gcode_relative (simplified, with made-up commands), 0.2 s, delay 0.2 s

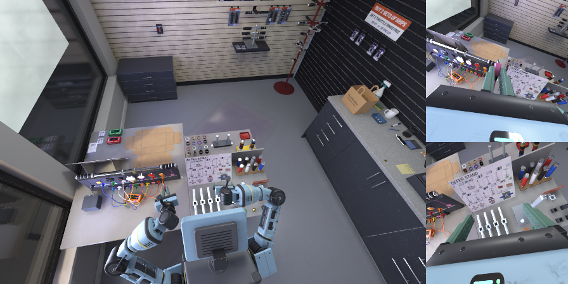R 478 -182 478, 63 -20 -75, -31 -95 -1, 108. L 489 177 653, 90 0 -44, 1 -100 1, 12. Base. Camera 83 65 1642, 53 -21 -82, -32 -95 3

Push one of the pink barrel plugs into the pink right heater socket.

T2 G91 G1 X0.0 Y0.0 Z0.0 A0.0 B0.0 C0.0 S0.3
M100 (base) 16.1 21.1 -1.7
